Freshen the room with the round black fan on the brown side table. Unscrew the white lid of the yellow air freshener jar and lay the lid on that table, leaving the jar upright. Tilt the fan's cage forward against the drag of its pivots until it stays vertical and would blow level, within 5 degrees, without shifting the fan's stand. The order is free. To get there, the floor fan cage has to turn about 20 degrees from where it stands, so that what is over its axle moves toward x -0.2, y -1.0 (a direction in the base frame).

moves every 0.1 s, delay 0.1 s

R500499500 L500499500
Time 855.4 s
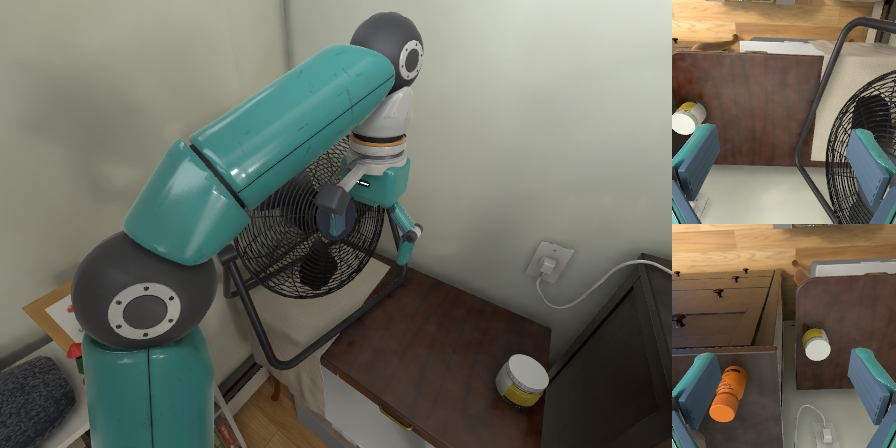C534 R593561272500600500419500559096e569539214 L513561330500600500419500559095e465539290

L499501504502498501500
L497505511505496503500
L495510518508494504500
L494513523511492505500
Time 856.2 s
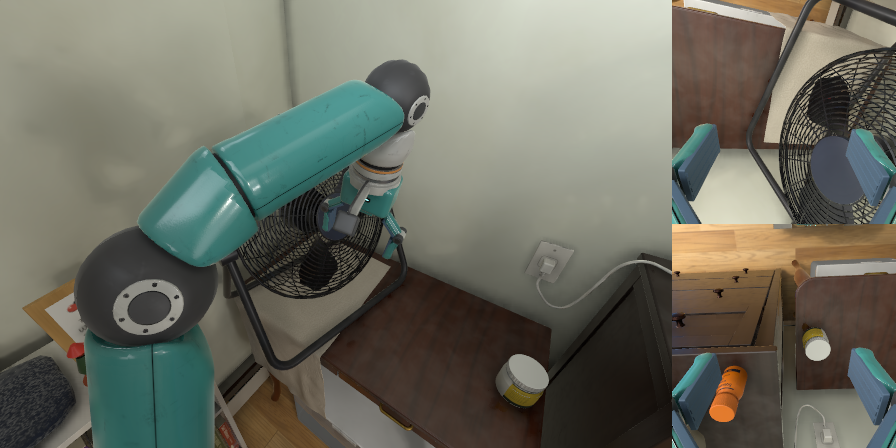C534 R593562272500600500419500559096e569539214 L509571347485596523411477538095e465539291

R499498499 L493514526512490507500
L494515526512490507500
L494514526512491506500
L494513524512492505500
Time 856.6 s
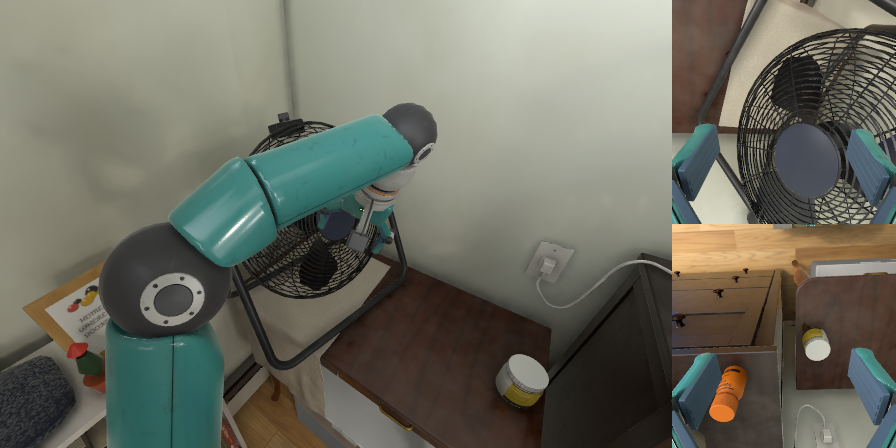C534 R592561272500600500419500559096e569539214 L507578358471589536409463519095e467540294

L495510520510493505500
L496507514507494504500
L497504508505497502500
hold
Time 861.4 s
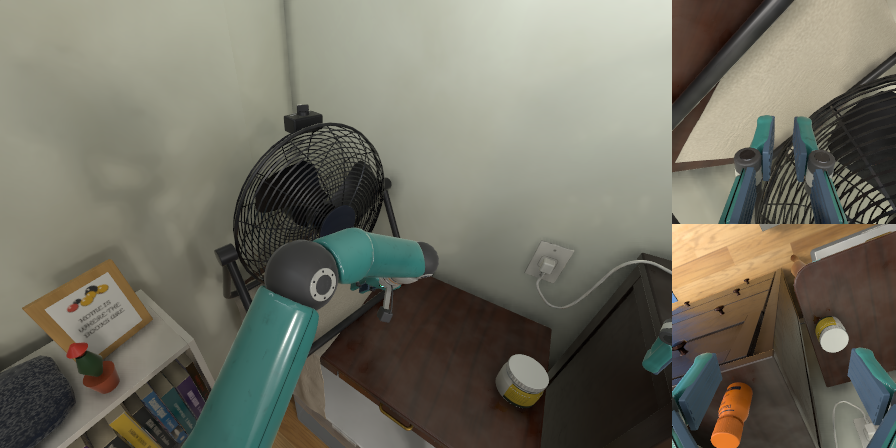C534 R592572282500600500446500584096e570540218 L519638379458582538410457494015e491563316

R499515514500516500500 L518503488487491488500
R499515515500516500500 L518503488488491489505
R499515515500516500500 L519503488488491489500
R499515514500516500500 L519503488488490488506
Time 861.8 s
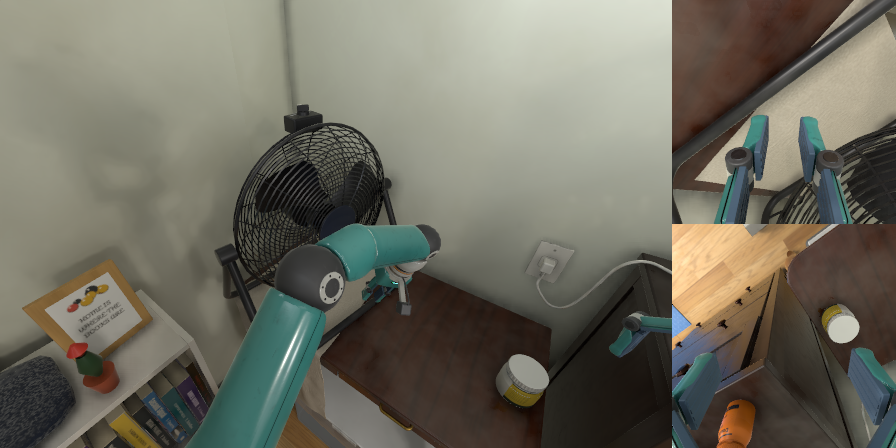C534 R592579288500600499468500595096e571541223 L527640374469594516405471488024e493567319

R498515514500517500500 L519503488488490488500
R498515514501517499500 L518503488488491489506
R499515514501516499500 L519503488488491489500
R499515514500516500500 L519502488488491488506
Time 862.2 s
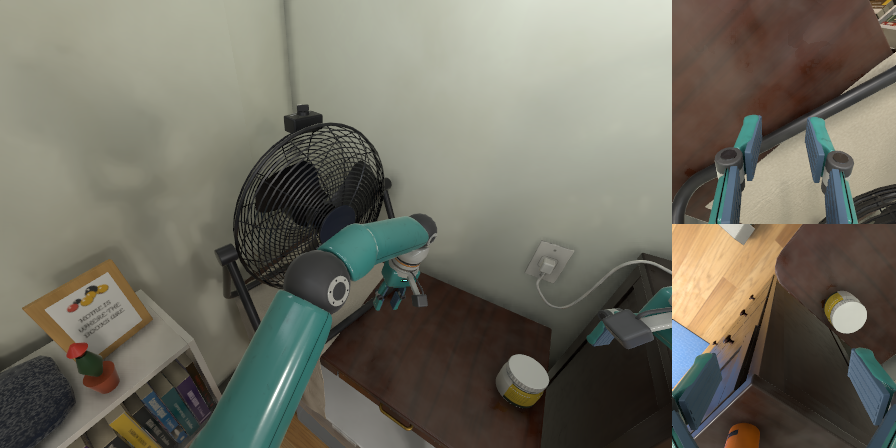C534 R591587295500600500493500600096e571543227 L536642369485599495404484478035e495572322

R499515514500516500500 L519502488488491488500
R499515514501516500500 L519502488488491488505
R499515514501516500500 L519503488488491488500
R499515514500516500500 L519502488488491488506
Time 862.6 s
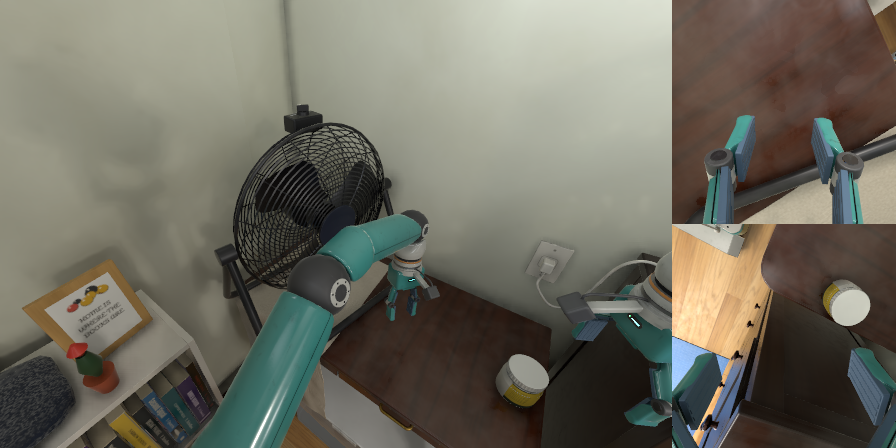C534 R591594301500600500517500598096e572545232 L545643364504597476406496467045e495576324

R498515515500516500500 L519502488488491488500
R498515515500517500500 L519502488488491489506
R499514514500517500500 L519502488488491489500
R499515514501516500500 L519501489488490488506
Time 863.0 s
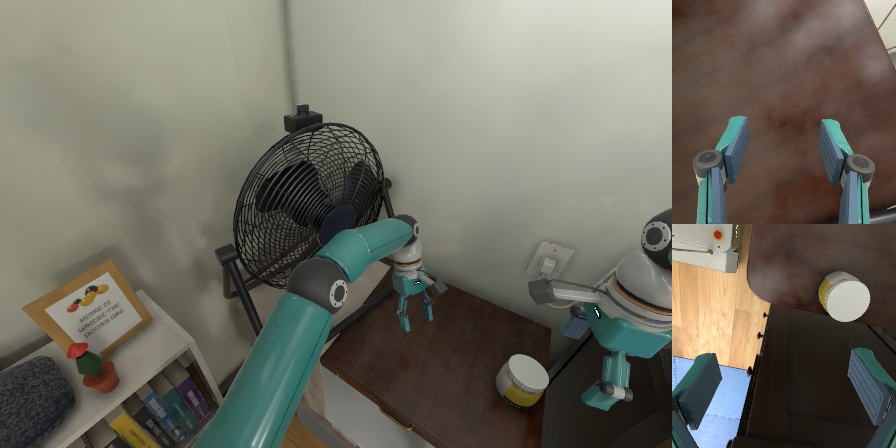C534 R591601308500600499542501591096e573549239 L553645359524589461411504454057e494580327

R499515514501516500500 L519501488488490488500
R498515513500516500500 L519501488488491488506
R499515514500516500500 L519501489488491488500
R499515515500516500500 L519502489488491488505
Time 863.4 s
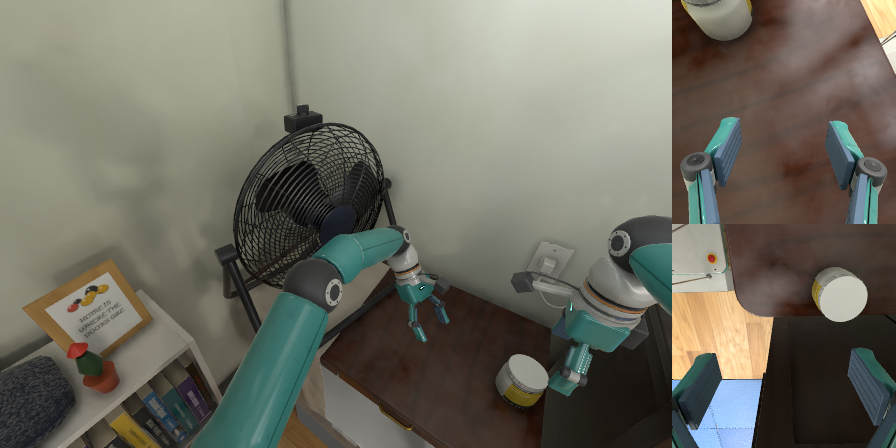C534 R590608314500600499563501578096e573552244 L562646354545574451420510441067e492582329

R498514515501516500500 L518501488488491488500
R498515514501516500500 L518501489488491489506
R498515514500516499500 L519501489488491489500
R499515514500517499500 L519501489488491488519
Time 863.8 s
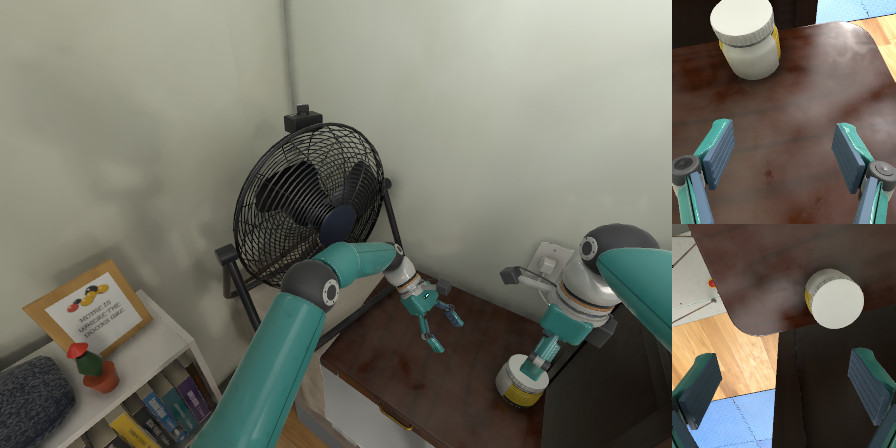C534 R590616321500600500580500560096e573557251 L570647349563555446431510429078e491584330

R499515514500517500500 L519501489488491488500
R499515514500516500500 L518500489488491488500
R499515514501516500500 L518500489488490488500
R499515514501516500500 L518501490488490488500
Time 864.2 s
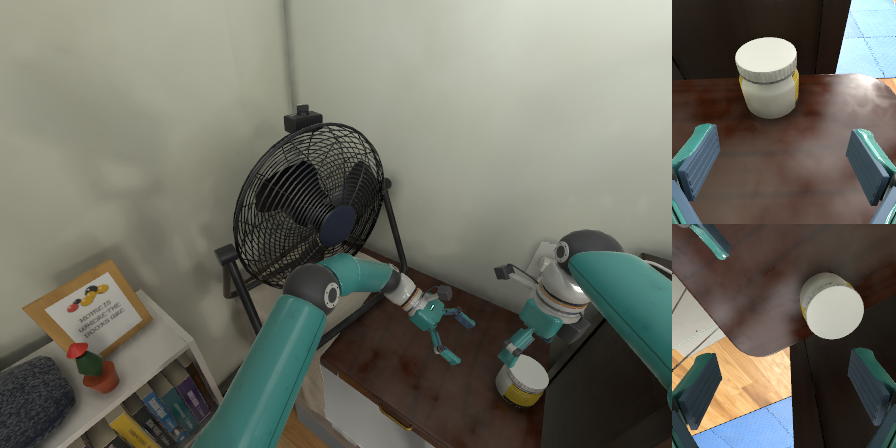C534 R589623327500600500592500538096e573563257 L578648344579533448443507418095e491588332

R499514513500515500500 L518501489488491489500
R499512512500514500500 L517500490489492489500
R499509510500511500500 L514500492492494491500
R499506507501507500500 L509499494494495494500
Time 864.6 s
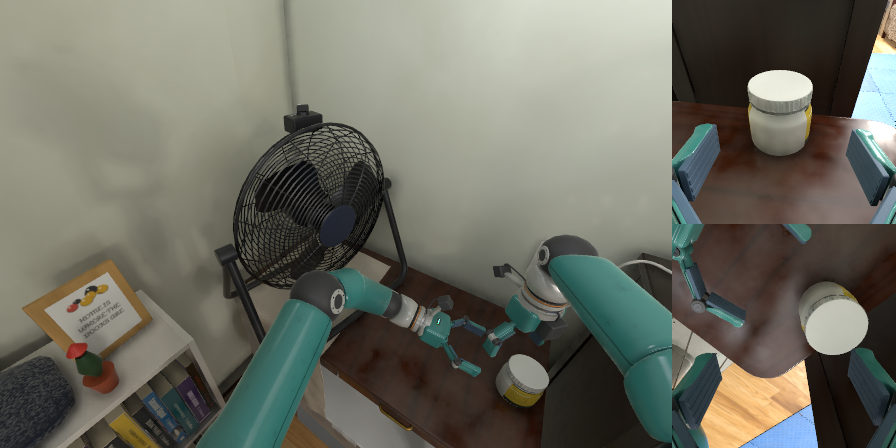C534 R589629332500600499598501518096e572570263 L586649340588512454454502411095e494593332

R499503503501504500500 L504499497
L501498499499499499500
hold
hold
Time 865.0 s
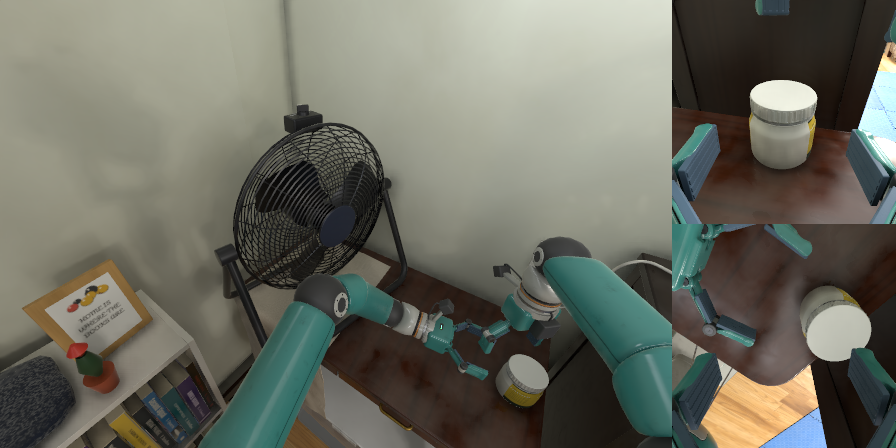C534 R589630334499600500599501515096e572571263 L587649340590509456456500410095e495594332

hold
hold
R499497499
R499496499
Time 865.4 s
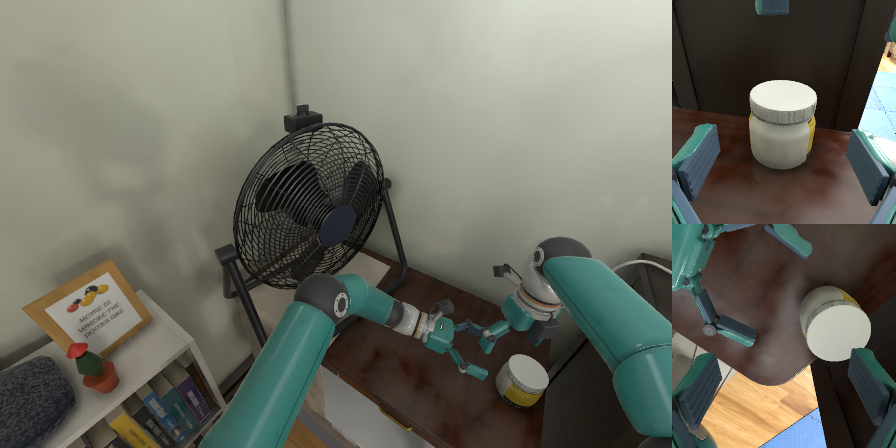C534 R589630333499600500599501515096e572570263 L587649340590509456456500410095e495594332

R499497499
hold
hold
L508507495
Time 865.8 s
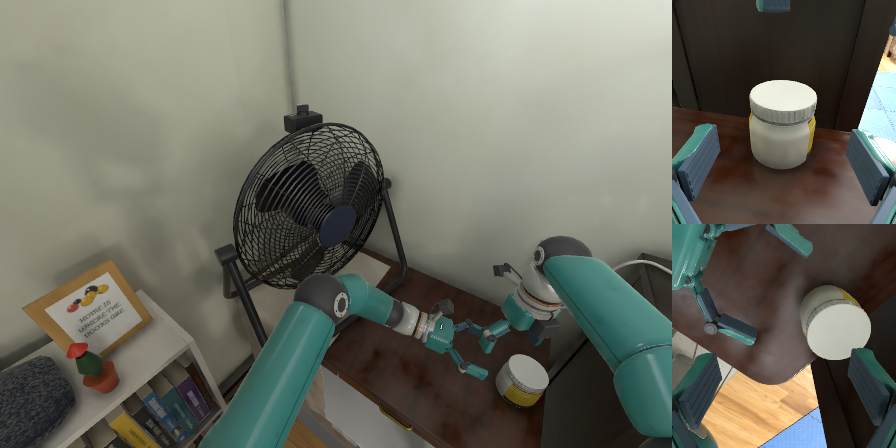C534 R589629333499600500599501515096e572570263 L587649340590509456456500410095e494594332

L518515490
L526519487
L529518486
L527513485
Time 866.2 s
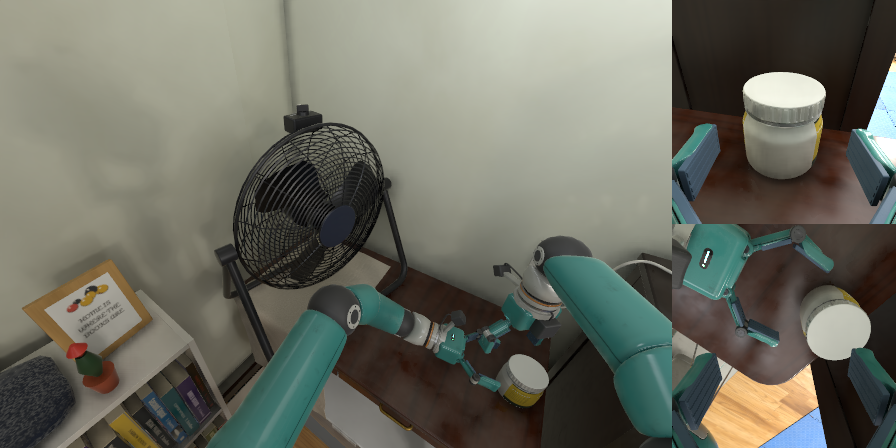C534 R589629333500600500599500515096e572570263 L597657335589509456456500410095e503602330

L524507487
L520503490
L516502491
L509500495
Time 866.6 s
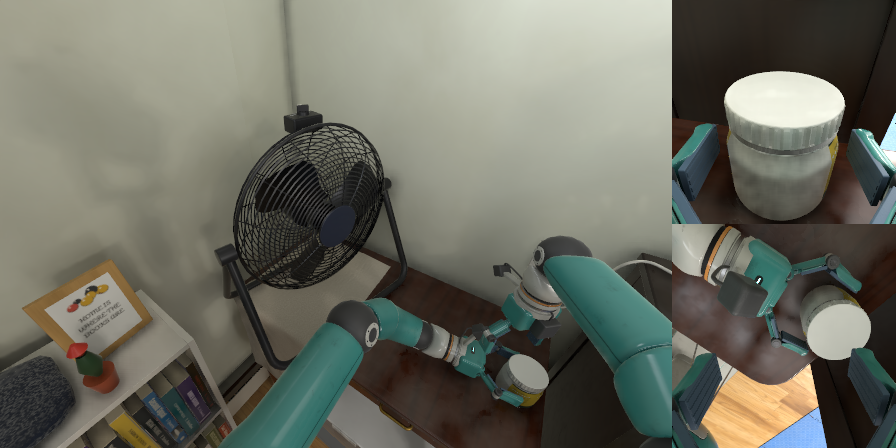C534 R589629333499600500599500515096e572570263 L606659330589509456456500410095e509606326

L503499498
hold
L499499499500500500460
L499499499500500500460
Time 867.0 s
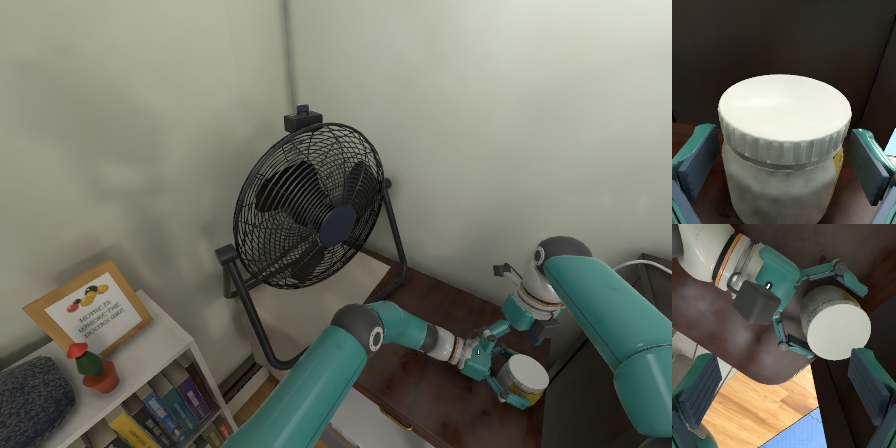C534 R589629333499600500599501515096e572570263 L607660330589509456456500410095e510606326

L499498500500500500460
L500498500500500500460
L500498500500500500460
L499499499500500500490
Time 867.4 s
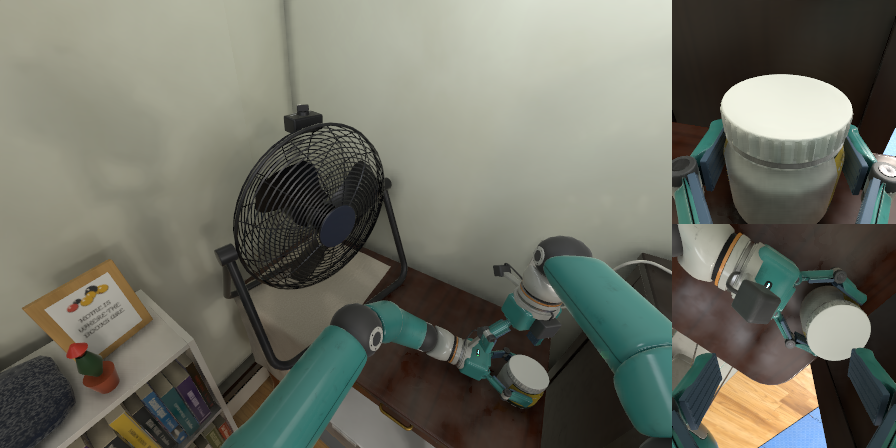C534 R589629333499600500599501515096e572570263 L607660330590509456456500410079e510606326

L499499499500500500490
L500499499500500500490
hold
hold
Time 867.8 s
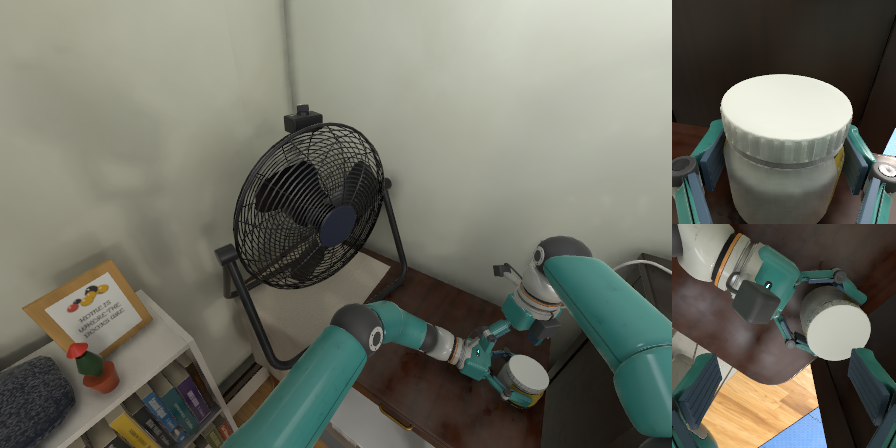C534 R589629333500600500599500515096e572570263 L607660330590509456456500410079e510606326

hold
hold
L495489501499500500500
L488482504498500500500
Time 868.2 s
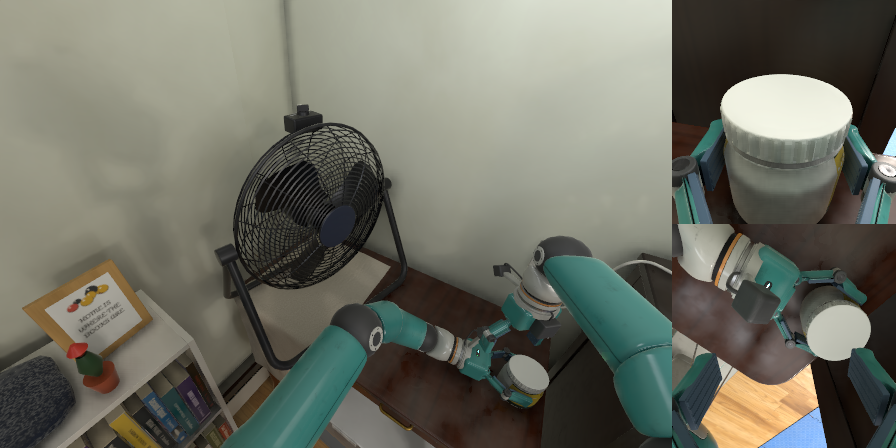C534 R589630333499600500599501515096e572570263 L606659330590509456456499410079e509605326

L474486509497500499500
L462496510497500499500
L465496505500500499500
L476492498504501500500
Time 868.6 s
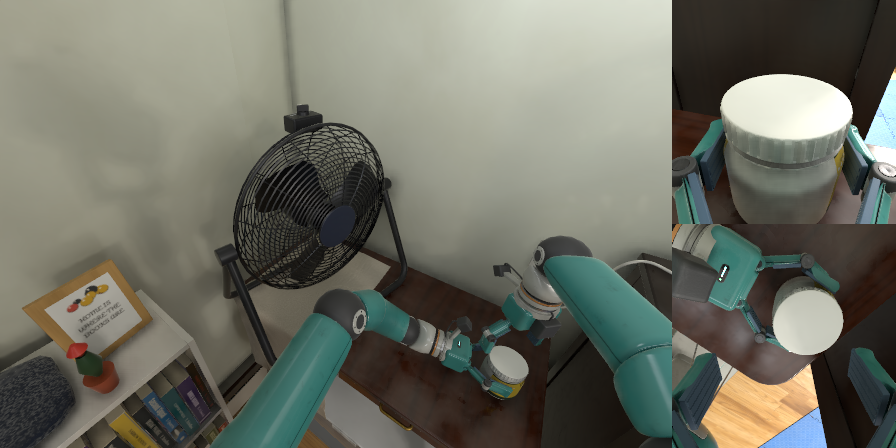C534 R589629333499600500599501515096e572570263 L593656333590507457457497410079e500599330

L488492495
L496496498502501500500
hold
hold
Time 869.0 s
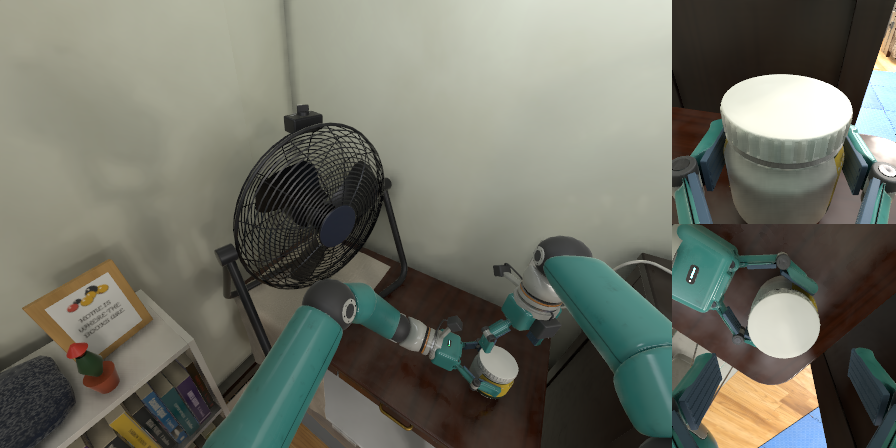C534 R589629333499600500599501515096e572570263 L590654333589509456456500410079e498596331

R499510498
R499523497
R500530498
R500529499
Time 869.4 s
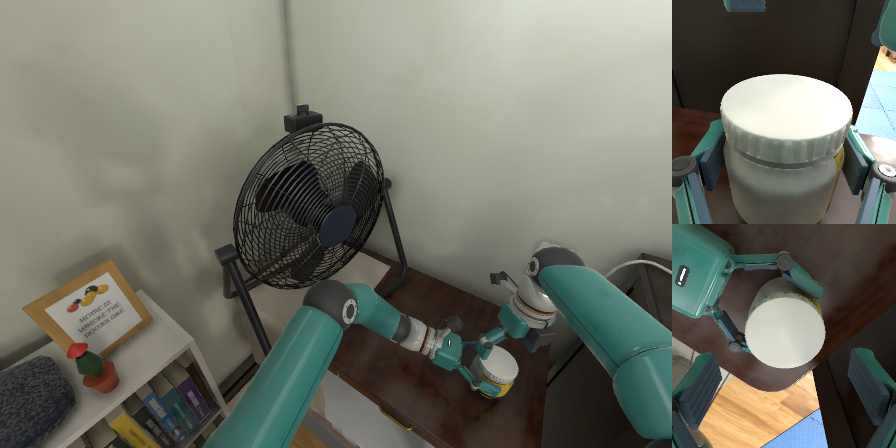C534 R589638333499600500599501515096e573571263 L590654333589509456456500410079e498596331

R499523499
R499516499 L499497499
R500508499
hold
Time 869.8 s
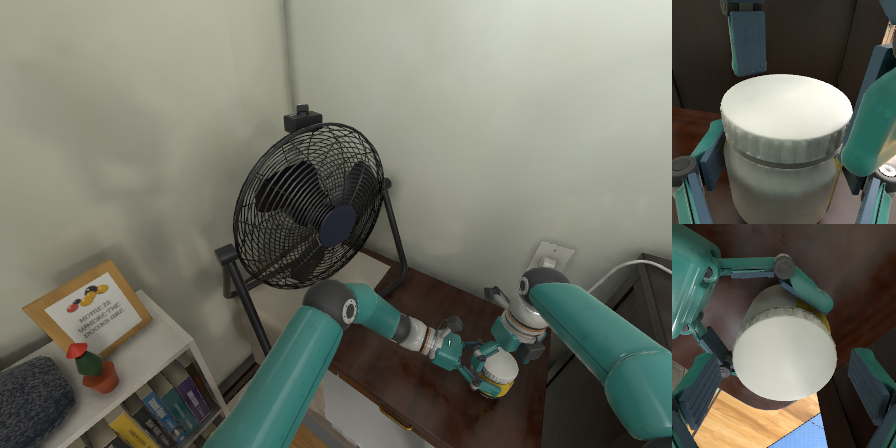C534 R589646333499600500599501515096e574573264 L590654332589509456456500410079e498596331

hold
R499498499500500499460
R499498499500500499460
R499498499500500500460
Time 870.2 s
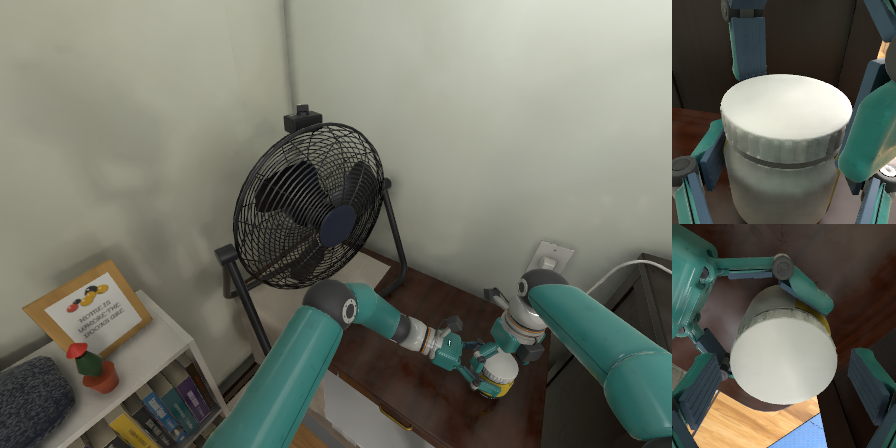C534 R589646333500600500599500515094e574573264 L590654332589509456456500410079e498596331

R500498499500500500460
R500498499500500500460
R499499500500500500460
R499499500500500500490
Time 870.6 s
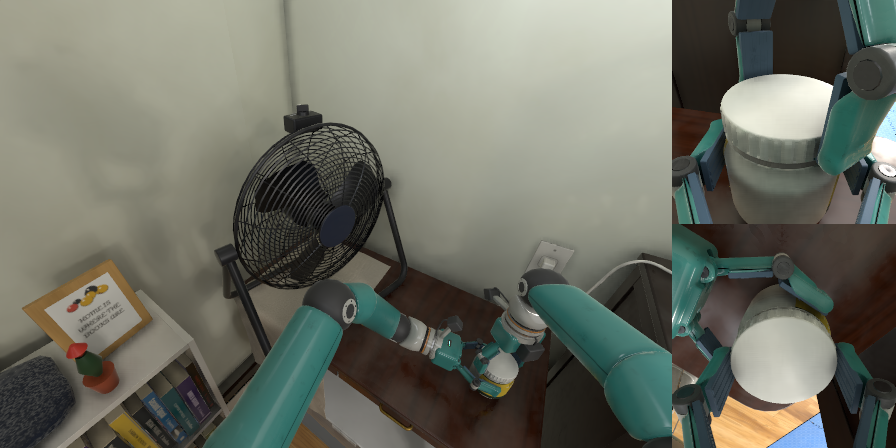C534 R589646333500600500599500515075e574573264 L590654333589509456456500410079e498596331

R499499499500500500490
R500498499500500500490
hold
hold
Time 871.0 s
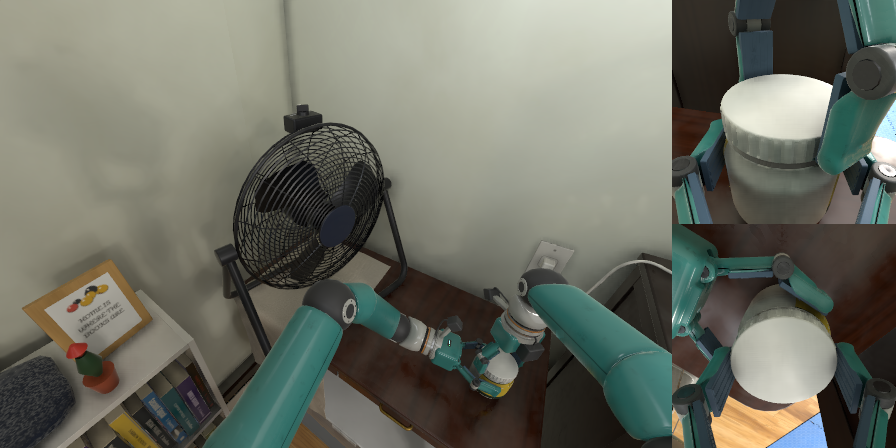C534 R589646333500600500599500515075e574573264 L590654333589509456456500410079e498596331

hold
hold
R499498499500492500500
R499497499500481500500
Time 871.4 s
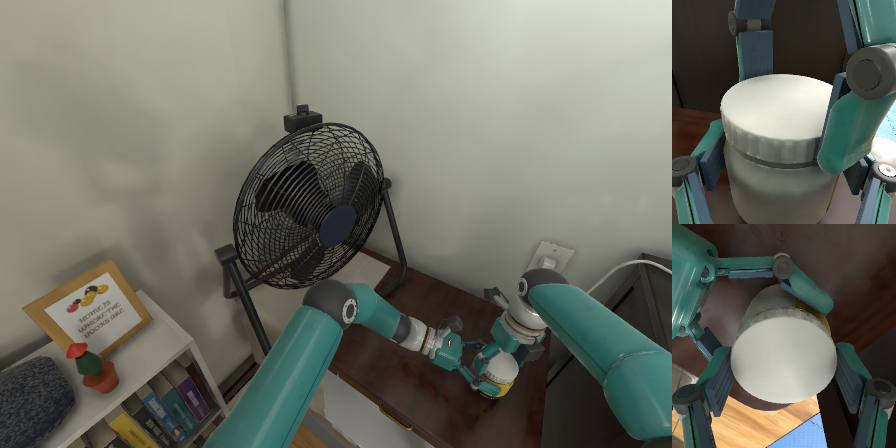C534 R589646333500600500598500517075e574573264 L591654333590509457457500410079e498595331

R499497499500463500500
R499497499500449500500
R499497499500443500500
R499497499500443500500
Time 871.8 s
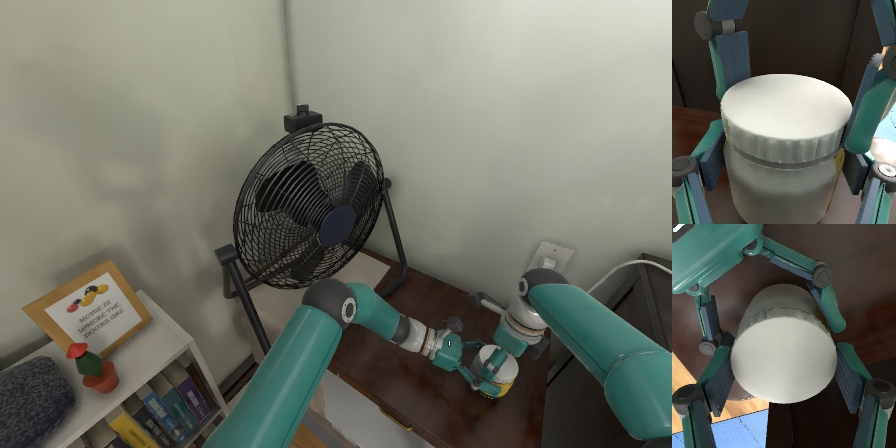C534 R589646333500600500567500574075e574572264 L590654332590509456456500410079e498596331

R499497499500444500500
R499497499500444500500
R499497499500444500500
R499497499499445500500
